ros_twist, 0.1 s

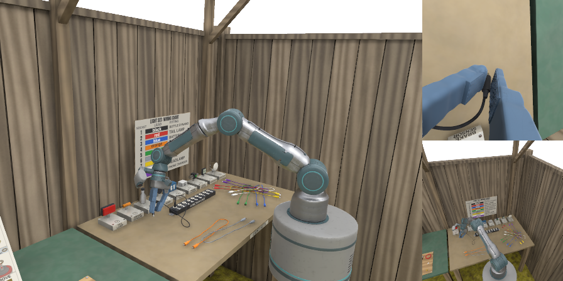R 658 269 956, -14 40 -91, 46 84 30, 10. Base. Camera -216 1317 1619, 48 -85 -23, -86 -50 5

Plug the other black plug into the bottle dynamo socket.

twist: {linear: {x: 0.136, y: -0.197, z: 0.024}, angular: {x: -0.34, y: -0.50, z: 0.24}}
gripper: {position: 0.005}
cmd_vel: {linear: {x: 0.000, y: 0.000}, angular: {z: 0.00}}
